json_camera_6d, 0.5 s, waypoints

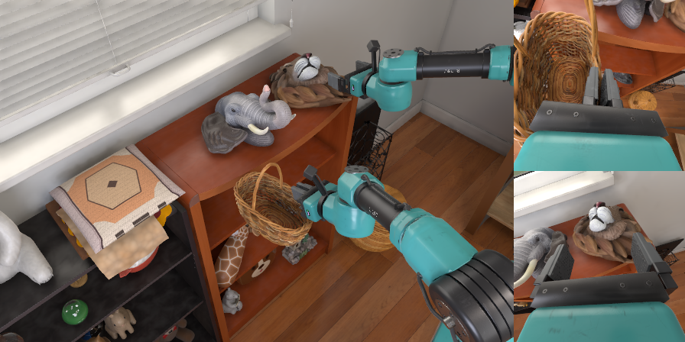R 259 -284 1249, -51 -43 75, 85 -41 34, 94. L 109 53 1093, -57 -25 78, 77 -49 41, 8. Camera 1257, -4 -67 -74
{"right": {"position": [0.259, -0.284, 1.249], "rotation": [-0.158, -0.804, -0.574, 0.848, -0.409, 0.338], "gripper": 0.094}, "left": {"position": [0.109, 0.053, 1.093], "rotation": [-0.284, -0.837, -0.468, 0.771, -0.489, 0.407], "gripper": 0.008}}

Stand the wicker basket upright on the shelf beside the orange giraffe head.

{"right": {"position": [0.259, -0.284, 1.249], "rotation": [-0.158, -0.804, -0.574, 0.848, -0.409, 0.338], "gripper": 0.094}, "left": {"position": [0.146, 0.121, 1.228], "rotation": [-0.251, -0.854, -0.456, 0.836, -0.429, 0.343], "gripper": 0.000}}
